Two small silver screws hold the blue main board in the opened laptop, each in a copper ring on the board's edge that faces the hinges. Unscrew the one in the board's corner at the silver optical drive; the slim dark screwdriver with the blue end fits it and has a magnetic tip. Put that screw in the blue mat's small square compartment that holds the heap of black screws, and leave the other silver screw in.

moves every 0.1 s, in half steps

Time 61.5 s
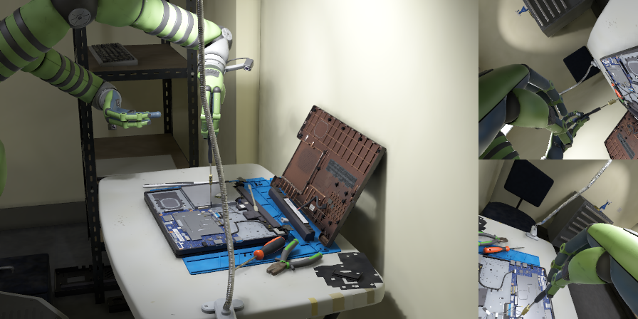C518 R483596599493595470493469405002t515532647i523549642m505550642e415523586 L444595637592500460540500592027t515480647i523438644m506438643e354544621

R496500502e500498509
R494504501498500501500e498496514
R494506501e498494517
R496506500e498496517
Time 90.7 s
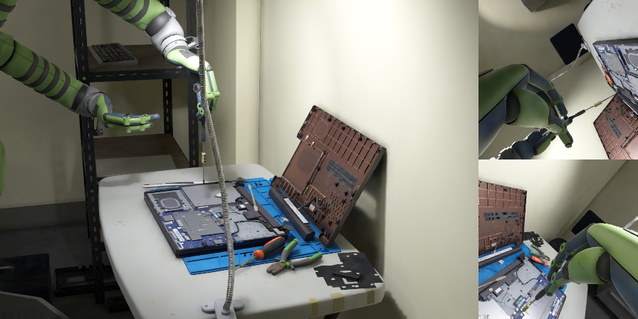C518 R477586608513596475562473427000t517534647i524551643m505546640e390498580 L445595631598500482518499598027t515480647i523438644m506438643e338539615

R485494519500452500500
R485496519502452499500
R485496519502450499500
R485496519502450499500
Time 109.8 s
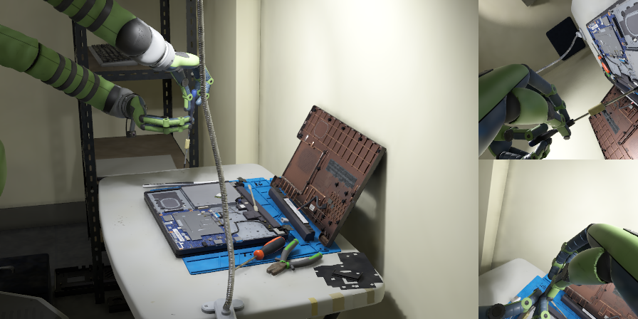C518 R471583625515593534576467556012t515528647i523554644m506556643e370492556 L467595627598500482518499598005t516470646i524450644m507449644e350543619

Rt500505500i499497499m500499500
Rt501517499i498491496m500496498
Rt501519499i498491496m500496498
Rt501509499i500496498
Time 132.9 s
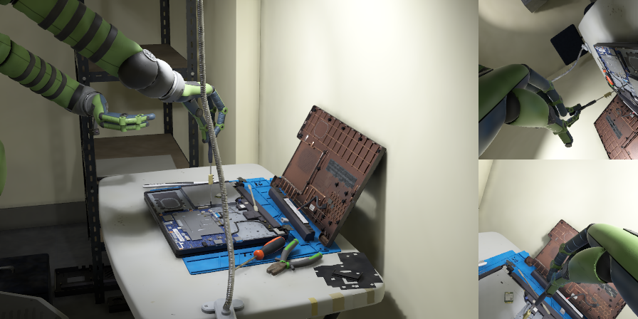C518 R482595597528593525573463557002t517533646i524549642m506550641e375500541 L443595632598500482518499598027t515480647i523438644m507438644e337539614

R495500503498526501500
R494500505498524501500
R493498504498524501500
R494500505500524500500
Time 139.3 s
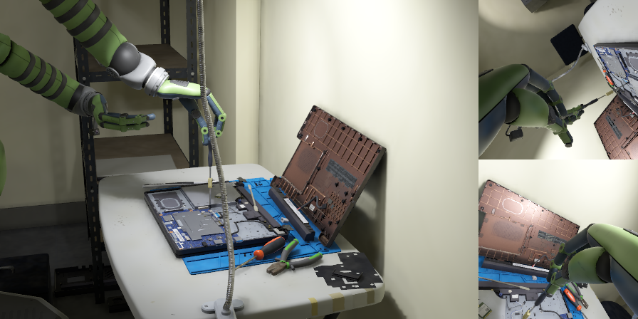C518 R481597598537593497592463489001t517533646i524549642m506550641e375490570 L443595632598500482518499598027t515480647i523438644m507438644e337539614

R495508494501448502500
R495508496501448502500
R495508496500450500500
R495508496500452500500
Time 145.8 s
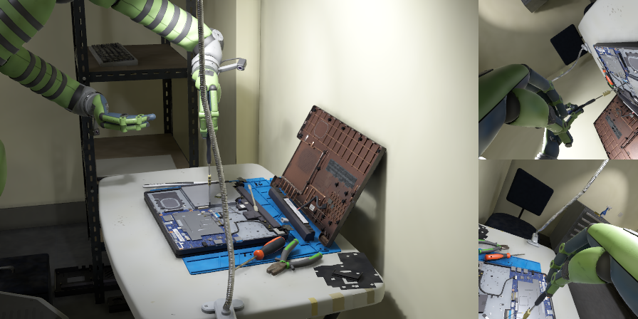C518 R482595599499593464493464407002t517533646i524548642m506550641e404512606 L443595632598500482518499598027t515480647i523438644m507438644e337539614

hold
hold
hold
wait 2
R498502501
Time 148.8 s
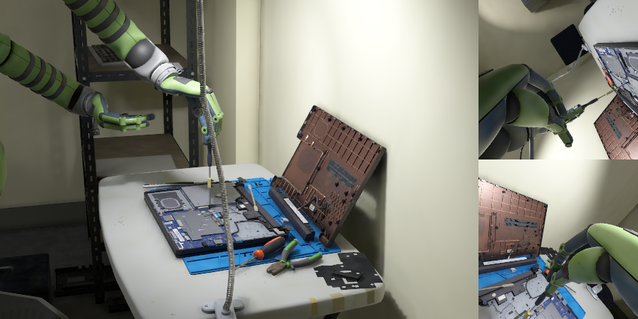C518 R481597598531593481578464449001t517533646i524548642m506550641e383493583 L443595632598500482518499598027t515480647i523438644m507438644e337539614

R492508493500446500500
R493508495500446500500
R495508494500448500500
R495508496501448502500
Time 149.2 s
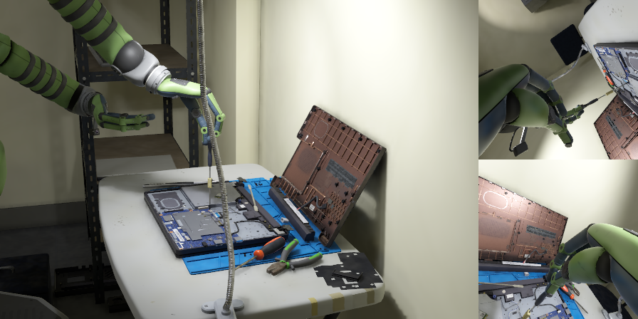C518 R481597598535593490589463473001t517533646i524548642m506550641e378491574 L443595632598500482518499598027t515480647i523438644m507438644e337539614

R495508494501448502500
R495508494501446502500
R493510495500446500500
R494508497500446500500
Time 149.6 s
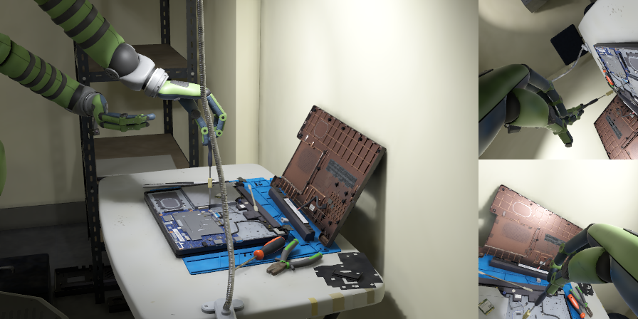C518 R481597598537593500593463499001t517533646i524549642m506550641e374490566 L443595632598500482518499598027t515480647i523438644m507438644e337539614

R495508496500448500500
R495508496499452503500
R495510496499456503500
R495510496499458503500
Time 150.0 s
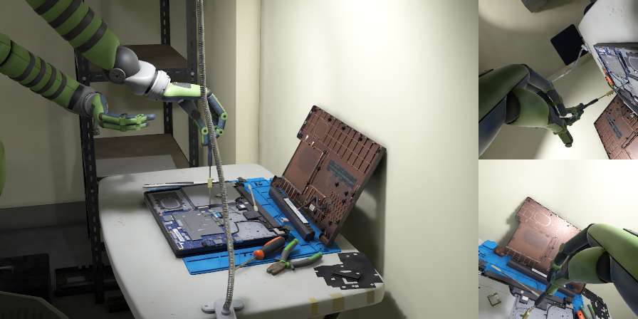C518 R481597597536593509591463521001t517533646i524548642m506550641e373492559 L443595632598500482518499598027t515480647i523438644m507438644e337539614

R495510496501462502500
R497510495501466502500
R497510495501468502500
R498510496500470500500e511528447
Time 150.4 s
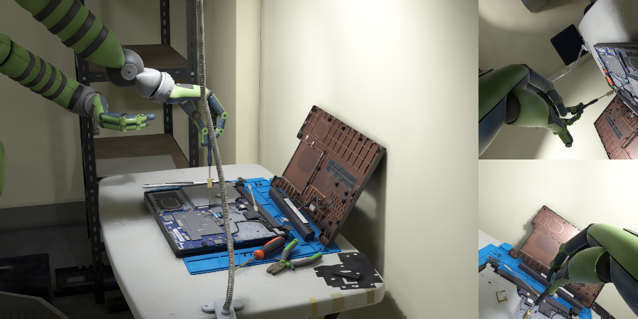C518 R481597597533593516585464538001t517533646i524549642m506550641e373495550 L443595632598500482518499598027t515480647i523438644m507438644e337539614

R498510496498472501500
R497510499498474501500
R498510496499476503500
R500508496501476502500
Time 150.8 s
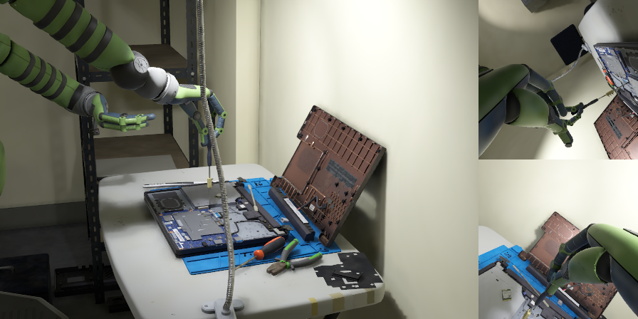C518 R481597597530593520578464551001t517533646i524549642m506550641e374500542 L443595632598500482518499598027t515480647i523438644m507438644e337539614

R501508493500476500500
R502508495500474500500
R500508496500472500500
R501508497501466502500
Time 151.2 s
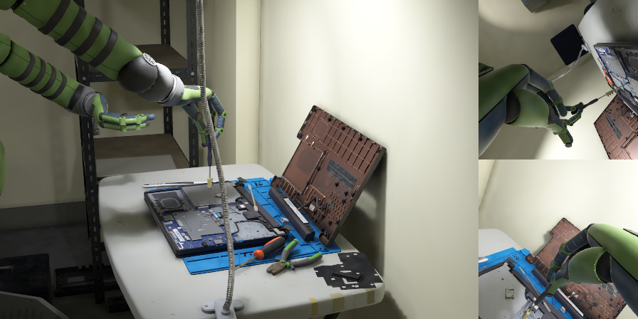C518 R481597597527593525569463562001t517533646i524549642m506550641e376502538 L443595632598500482518499598027t515480647i523438644m507438644e337539614

R501508497499458503500
R501508497498452501500
R500510496498450501500
R498510496498462501500
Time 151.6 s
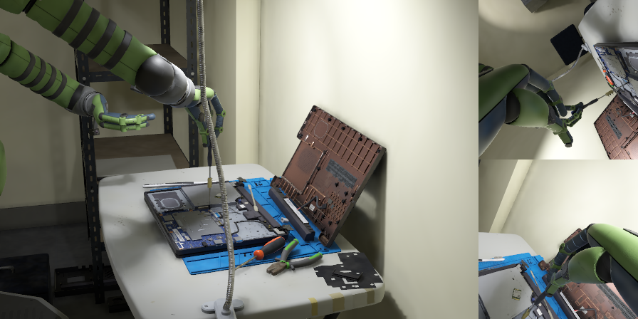C518 R482597597520593530552463577001t517533646i524549642m506550641e381505539 L443595632598500482518499598027t515480647i523438644m507438644e337539614

hold
hold
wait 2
R498504501
R498500501
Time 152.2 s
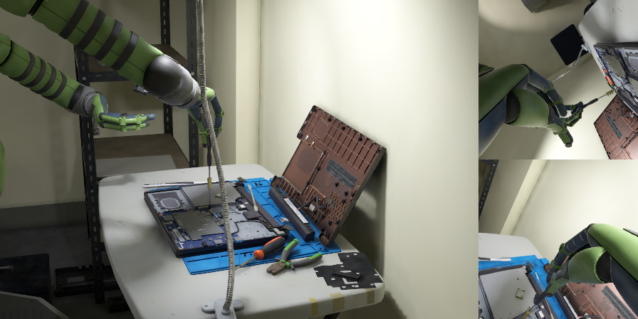C518 R481597596518593532547464580001t517533646i524549642m506550641e383506539 L443595632598500482518499598027t515480647i523438644m507438644e337539614

R498494501
R498490501500504500500
R496486502500524500500
R494486505500548500500
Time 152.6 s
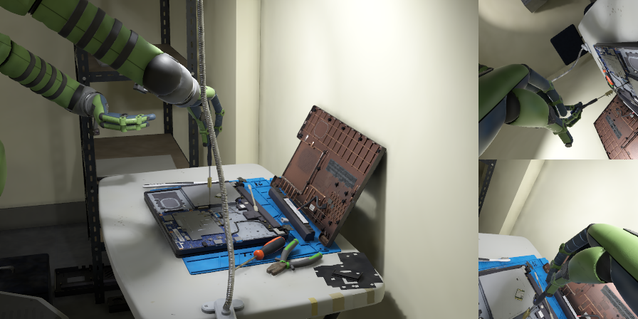C518 R482596596519593531550464579001t517533647i524548642m506550641e382505540 L443595632598500482518499598027t515480647i523438644m507438644e337539614

R492488506500566500500e445468499
R489494506500560500500e456480489
R490498503498544501500
R492498502498530501500e483496489
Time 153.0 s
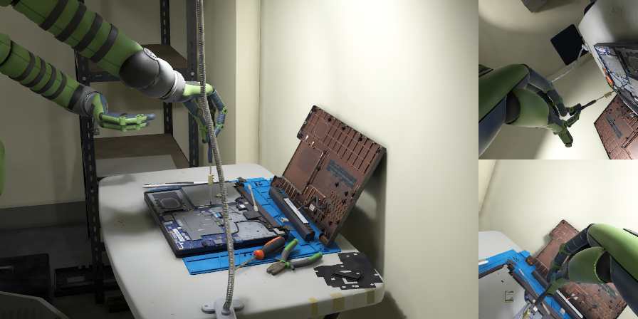C518 R481595597527593524572464559001t517533646i524548642m506550641e375501539 L443595632598500482518499598027t515480647i523438644m507438644e337539614

R495498503499524498500e488498495
R494500505500522500500
R494502505500520500500
R494500505498520501500
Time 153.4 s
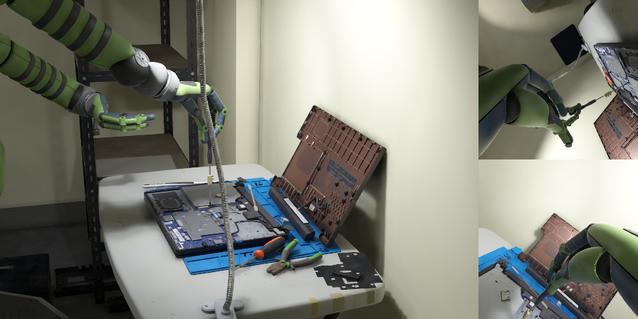C518 R481595597530593520579464550001t517533646i524548642m506550641e373500540 L443595632598500482518499598027t515480647i523438644m507438644e337539614

R496498505500522500500
R496496502500522500500
R498496501500522500500
R498494501499522498500
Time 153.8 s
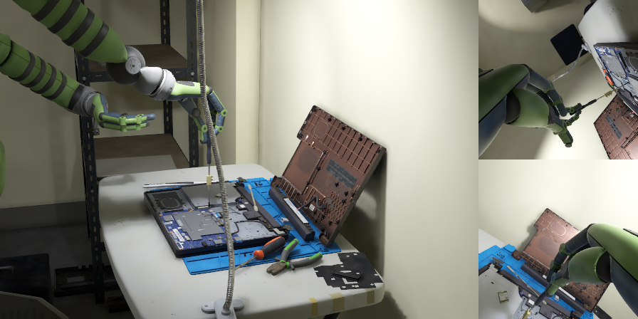C518 R481595597532593517584464540001t517533646i524548642m506550641e372495548 L443595632598500482518499598027t515480647i523438644m507438644e337539614

R498496501499526498500e494480541
R497494504499530498500
R497496504500534500500
R496498505498534501500
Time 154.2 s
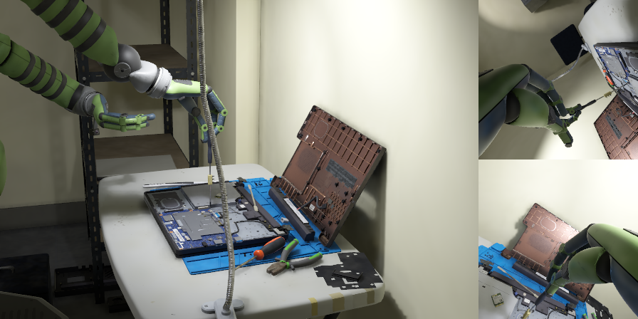C518 R481595597534593513588464529001t517533646i524548642m506550641e371492555 L443595632598500482518499598027t515480647i523438644m507438644e337539614

R496498505498536501500
R496498502498536501500
R497498504500536500500
R497498504500544500500e509494538
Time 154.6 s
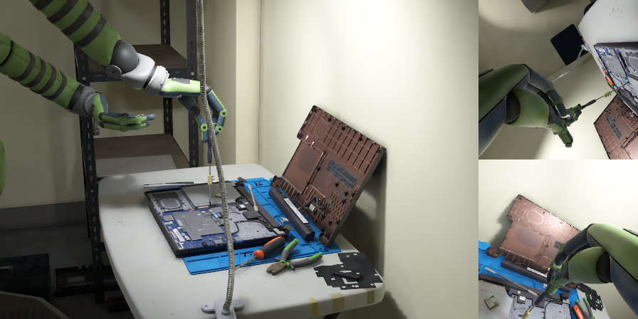C518 R481595598536593505593464510001t517533646i524548642m506550641e371490563 L443595632598500482518499598027t515480647i523438644m507438644e337539614

R497498506500556500500
R497498508498566501500
R498500510498576501500
R500498509498590501500
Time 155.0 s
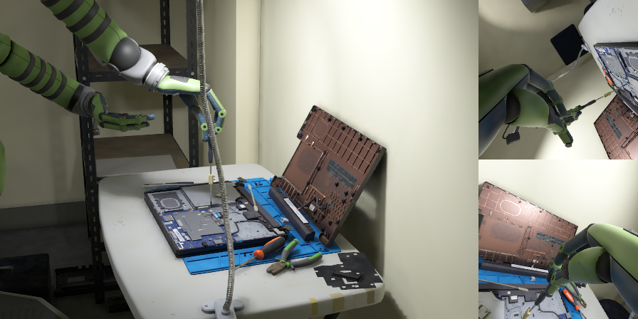C518 R481595598536593496592464484001t517533646i524548642m506550641e374490571 L443595632598500482518499598027t515480647i523438644m507438644e337539614

R501498511498604501500
R502498512498614501500
R503498514498620501500
R504500516498622501500
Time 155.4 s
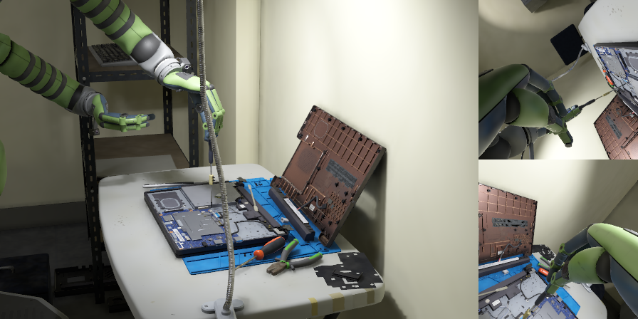C518 R482595597526593475564464432001t517533646i524548642m506550641e385494588 L443595632598500482518499598027t515480647i523438644m507438644e337539614

R505500513498622501500
R508500511498622501500
R509500509498612501500
R506500508500578500500
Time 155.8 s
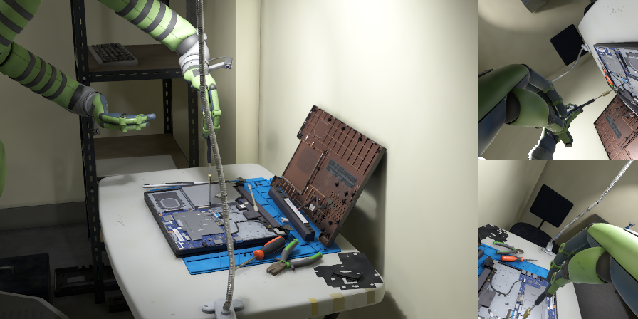C518 R482595598507593465516464408001t517533646i524548642m506550641e400508605 L443595632598500482518499598027t515480647i523438644m507438644e337539614

R502500504500542500500
R498498501
hold
hold
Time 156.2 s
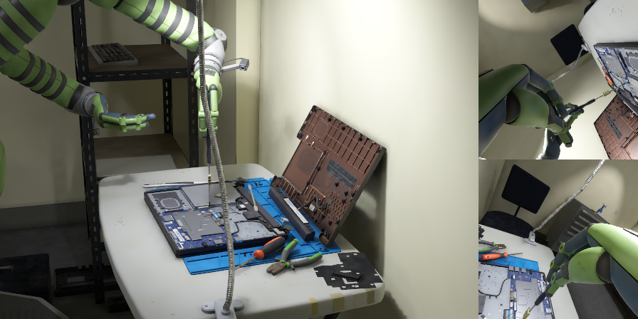C518 R482595599497593464492464407001t517533646i524548642m506550641e404514608 L443595632598500482518499598027t515480647i523438644m507438644e337539614

R499502503
R497506504
R497508504
R496508502
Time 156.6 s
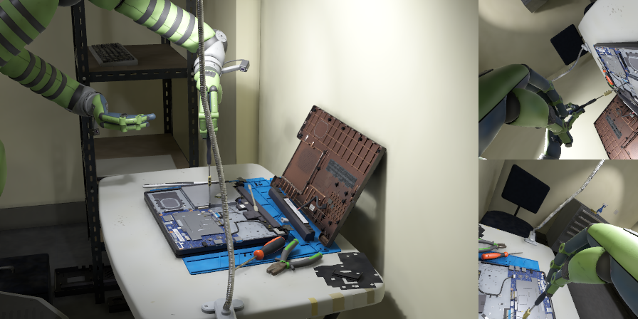C518 R482596599497593464492464407001t517533646i524548642m506550641e405514608 L443595632598500482518499598027t515480647i523438644m507438644e337539614

R498508501
R498508501
R498508501
R496510502500498500500
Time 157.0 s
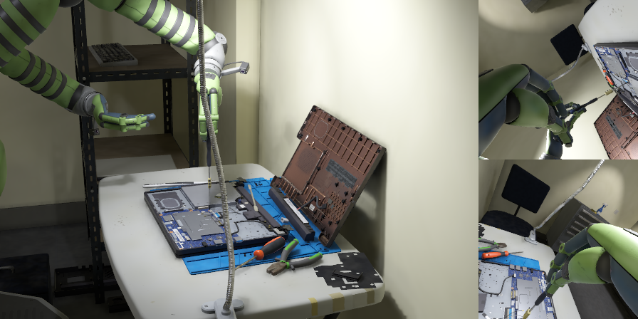C518 R482597599498593464492464407001t517533646i524548642m506550641e405514608 L443595632598500482518499598027t515480647i523438644m507438644e337539614

R496510502501484502500
R494510501501470502500
R492508502501456502500
R491508500500450500500
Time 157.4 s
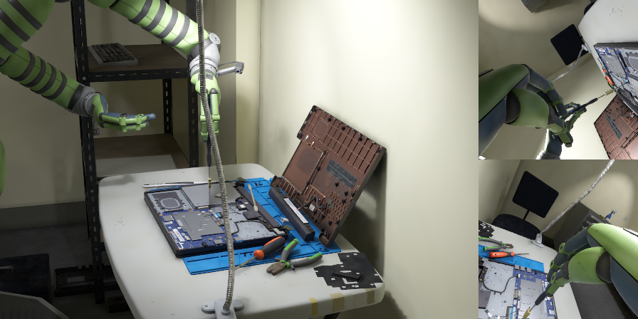C518 R482597599502593464503464407001t517533646i524548642m506550641e402511606 L443595632598500482518499598027t515480647i523438644m507438644e337539614

R491508500500448500500
R490508498500448500500
R490508498500448500500
R490508498501448502500
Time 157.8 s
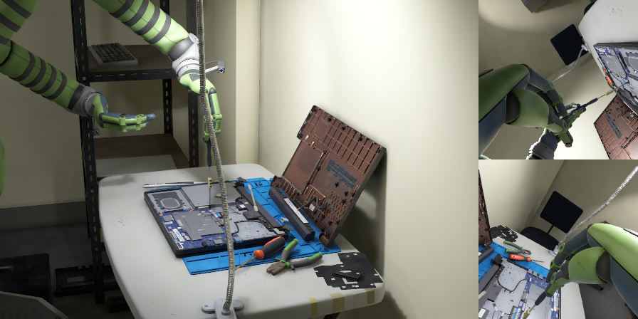C518 R482597599512593466529464411001t517533646i524548642m506550641e396504601 L443595632598500482518499598027t515480647i523438644m507438644e337539614

R492508497501448502500
R492508497501448502500
R491508496500448500500
R491508496500448500500
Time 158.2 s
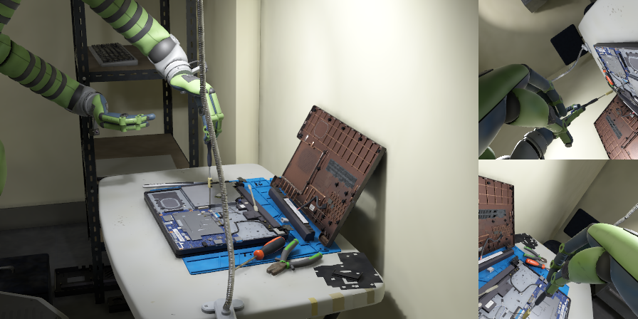C518 R482597599520593470553464423001t517533646i524548642m506550641e390498594 L443595632598500482518499598027t515480647i523438644m507438644e337539614

R491508496500448500500
R491508496501446502500
R493508495501446502500
R493508495501448502500
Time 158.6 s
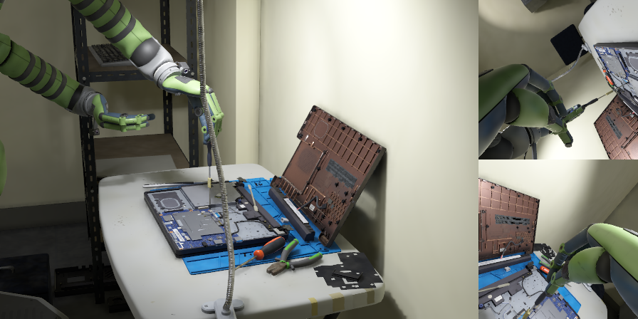C518 R481597599528593477572464441001t517533646i524548642m506550641e384494586 L443595632598500482518499598027t515480647i523438644m507438644e337539614

R493508495500448500500
R493508495500448500500
R494508492500448500500
R494508492501448502500
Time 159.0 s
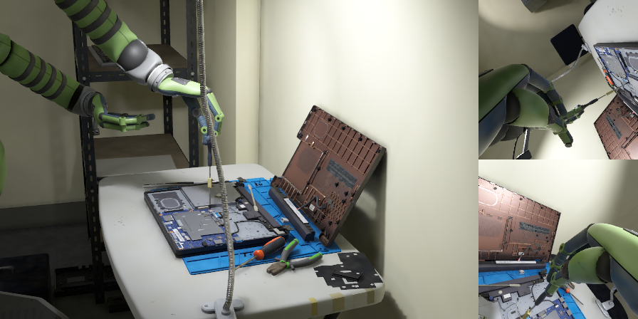C518 R481597598534593486586463464001t517533646i524548642m506550641e379491577 L443595632598500482518499598027t515480647i523438644m507438644e337539614

R494508492501448502500
R495508494501446502500
R495508494500446500500
R495508494500446500500
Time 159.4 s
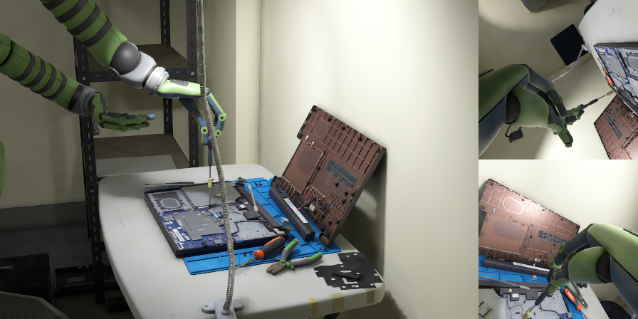C518 R481597598536593495592464486001t517533646i524548642m506550641e375490569 L443595632598500482518499598027t515480647i523438644m507438644e337539614

R495508494501448502500
R496508493501448502500
R496508493501452502500
R496508493499454503500
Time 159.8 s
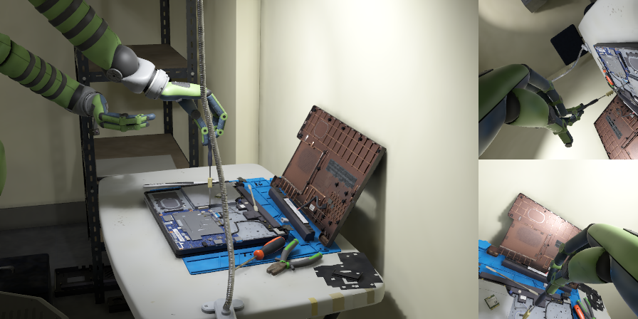C518 R481597598536593505592463512001t517533646i524548642m506550641e373491561 L443595632598500482518499598027t515480647i523438644m507438644e337539614

R495510496498460501500
R495510496498462501500
R495510496500466500500
R497510495501468502500
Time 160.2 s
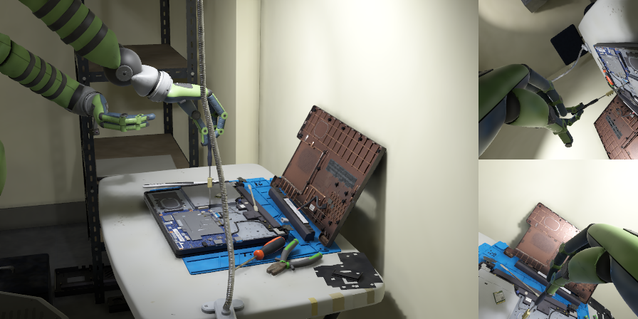C518 R481597598534593513586464535001t517533646i524548642m506550641e373494553 L443595632598500482518499598027t515480647i523438644m507438644e337539614

R497510495501470502500e510528445
R498510496499472503500e512530446
R498510496499474503500
R500510496500476500500
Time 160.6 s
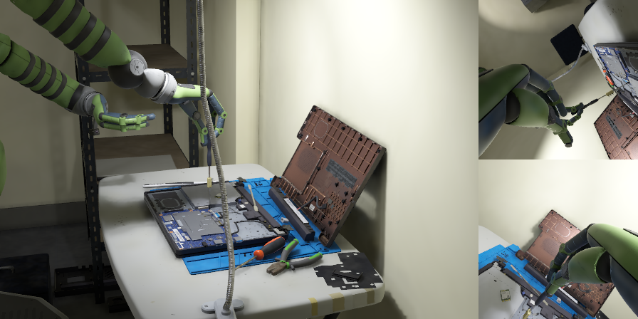C518 R481597598531593519580464548001t517533646i524548642m506550641e374498544 L443595632598500482518499598027t515480647i523438644m507438644e337539614

R501508493500476500500
R501508493500476500500
R500508496500474500500
R500508496499472503500
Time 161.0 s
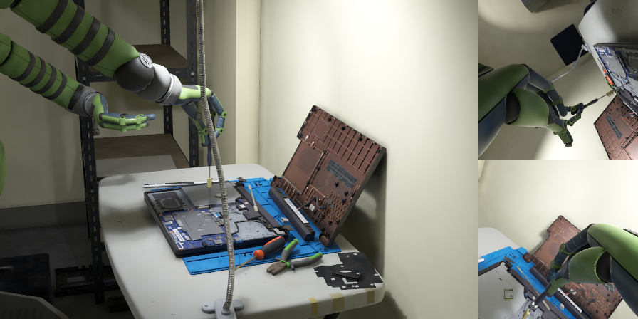C518 R481597597529593523573463558001t517533646i524548642m506550641e375502538 L443595632598500482518499598027t515480647i523438644m507438644e337539614

R501508497499466503500
R500508496498458501500
R500508496498452501500
R500510496498452501500
